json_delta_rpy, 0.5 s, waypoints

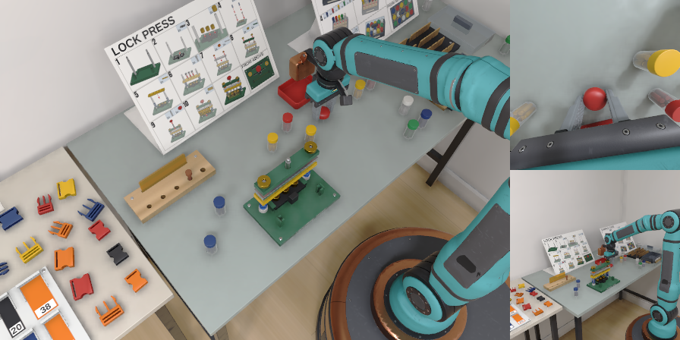R 516 -249 19, 0 0 -100, 42 91 0, 40. Camera 304 525 949, 26 -47 -84, -88 -48 0

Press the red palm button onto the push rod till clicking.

{"arm": {"position": {"x": -0.2, "y": 4.4, "z": 26.1}, "rotation": {"roll": 0.1, "pitch": 0.1, "yaw": 0.3}, "grip": 0.25}}
